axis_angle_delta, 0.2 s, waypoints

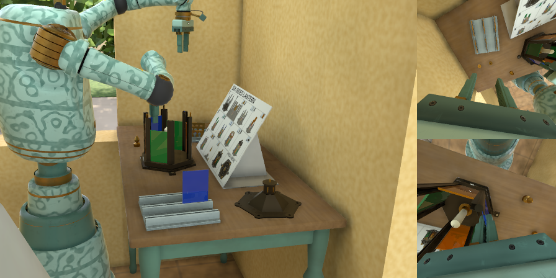R 365 62 929, 0 0 -100, -50 86 0, 3. L 517 327 1162, 0 0 -100, -60 -80 0, 43. Base. Camera 207 -1505 1336, 22 93 -29, 97 -22 2

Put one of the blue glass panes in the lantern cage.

right position: 0.2 0.2 -1.6; rotation: 0.98 -0.16 -0.12 0.3; gripper: 0.0
left position: 0.1 0.1 0.0
base: 0.0 0.1 0.0
